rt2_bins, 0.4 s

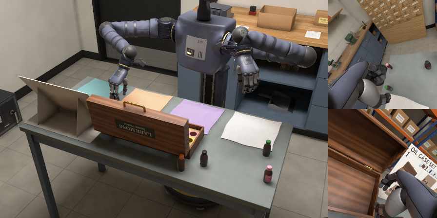R 509 -204 958, 0 0 -100, 100 -3 0, 38, tips 15 20 124, 24 73 126, 7 73 125, -10 41 66, -21 39 59. L 360 378 1122, 0 0 -100, -65 -76 0, 36, tips 15 -22 125, 21 -73 125, 4 -73 125, -13 -73 122, -28 -74 110. Base. Camera 1613 860 1885, -67 -49 -56, -58 82 -1

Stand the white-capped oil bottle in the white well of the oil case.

0 128 58 123 129 127 116 155 128 128 128 128 128 128 128 128 128 128 128 128 128 128 128 128 128 128 128 128 128 158 128 128 128 128 128 128 128 128 128 128 128 128 128 128 128 128 128 128
